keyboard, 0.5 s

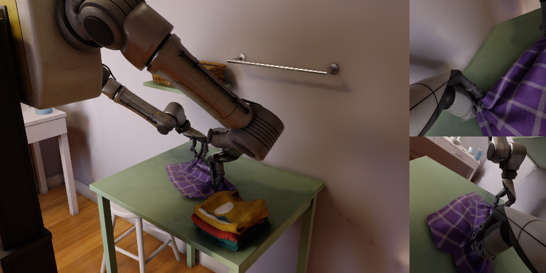R 44 623 1137, -2 100 3, -48 -4 87, 0, tips 17 43 133, 26 49 134, 5 53 134, -11 51 132. L -27 637 1368, -4 100 -1, -96 -4 -28, 0, tips 19 -51 131, 27 -62 136, 5 -58 135, -11 -53 131. Base. Camera 662, 0 36 93, 100 0 0

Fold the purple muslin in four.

R> a4 r2 e1
